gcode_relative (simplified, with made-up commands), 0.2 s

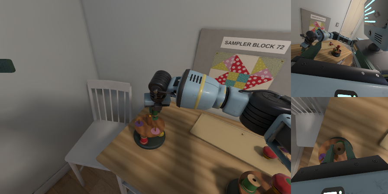R 659 -170 936, 37 -5 -93, -15 -99 0, 32. L 374 163 1277, -5 -100 -7, -99 4 12, 110. Base. Camera 197 -19 1338, 81 -18 -55, -22 -98 0

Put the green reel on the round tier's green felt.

T1 G91 G1 X0.1 Y-0.1 Z-11.6 A0.0 B0.0 C0.0 S25.6
